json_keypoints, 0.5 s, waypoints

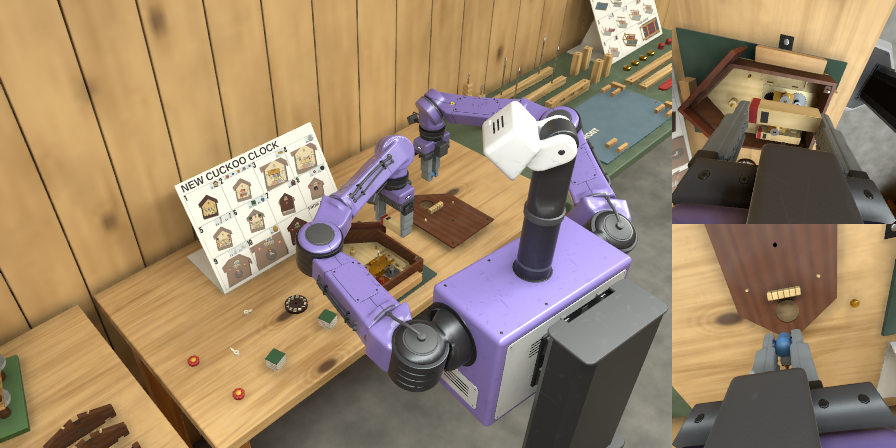R 629 -276 973, -1 0 -100, -11 99 0, 18. L 503 -46 995, 0 1 -100, -99 -11 0, 77. Base. Camera -460 726 2031, 65 -41 -64, -57 -82 -5
{"right": {"points": [630.3, -276.0, 1093.1, 631.1, -294.8, 973.1, 626.7, -256.6, 973.2]}, "left": {"points": [503.4, -47.0, 1115.5, 455.3, -51.8, 995.4, 551.5, -40.8, 995.5]}, "base": [0.0, 0.0, 0.000]}

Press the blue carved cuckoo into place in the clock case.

{"right": {"points": [630.1, -275.0, 1093.0, 629.9, -284.8, 973.0, 627.6, -264.7, 973.0]}, "left": {"points": [505.7, -52.0, 1032.2, 463.0, -56.7, 912.1, 549.3, -46.6, 912.4]}, "base": [-0.1, 0.0, 0.000]}
